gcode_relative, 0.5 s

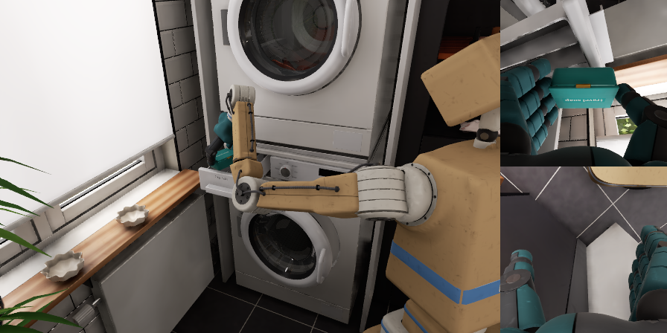R 372 -258 494, 0 0 -100, 0 100 0, 156, tips 0 -96 181, 43 93 184, 14 93 184, -14 93 184, -43 93 184. L 706 423 891, 40 18 -90, -42 91 0, 92, tips 0 61 180, 43 -57 183, 14 -58 183, -14 -58 183, -43 -57 183. Camera -418 663 1424, 85 -25 -46, -31 -95 -5

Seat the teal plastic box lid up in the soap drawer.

T2 G91 G1 X29.3 Y-74.8 Z0.5 A0.3 B-0.2 C-3.2 S76.9
